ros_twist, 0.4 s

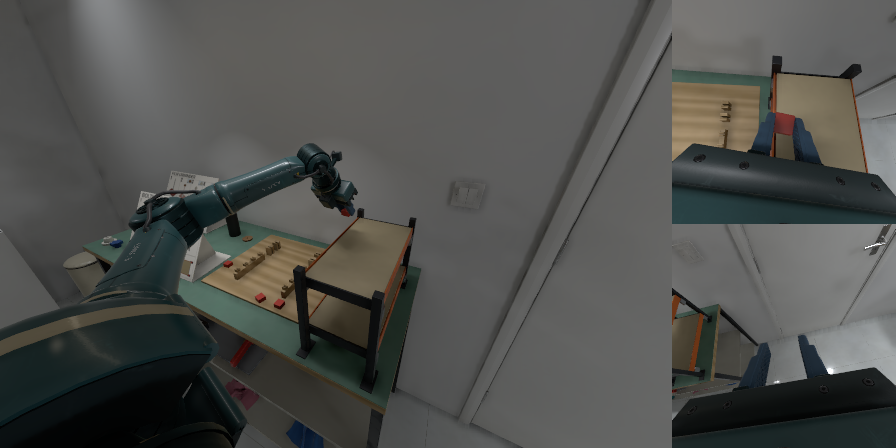R 406 -327 449, 75 14 -65, 21 -98 2, 40. L 588 430 321, 64 3 -77, 5 -100 0, 25. Base. Head 40 26. Camera 99 59 574, 69 58 -44, 64 -77 0

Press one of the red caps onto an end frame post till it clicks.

right_twist: {linear: {x: 0.000, y: 0.000, z: 0.000}, angular: {x: 0.00, y: 0.00, z: 0.00}}
right_gripper: {position: 0.040}
left_twist: {linear: {x: 0.184, y: -0.148, z: -0.010}, angular: {x: 0.01, y: 0.00, z: 0.30}}
left_gripper: {position: 0.000}
cmd_vel: {linear: {x: 0.000, y: 0.000}, angular: {z: 0.000}}
head: {pan: 0.00, tilt: 0.00}
